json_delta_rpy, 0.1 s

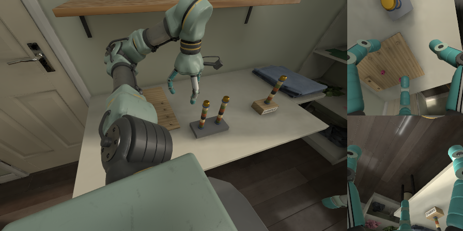R 450 -34 227, 0 0 -100, 0 100 0, 142, tips 0 -82 147, 71 41 147, -71 41 147. L 259 437 253, 1 0 -100, -7 -100 0, 89, tips 0 52 147, 46 -26 147, -45 -26 147. Base. Head 67 46. Camera 55 77 551, 27 64 -72, 92 -38 0

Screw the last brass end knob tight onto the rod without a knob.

{"left": {"position": {"x": 0.3, "y": 0.1, "z": -0.4}}}
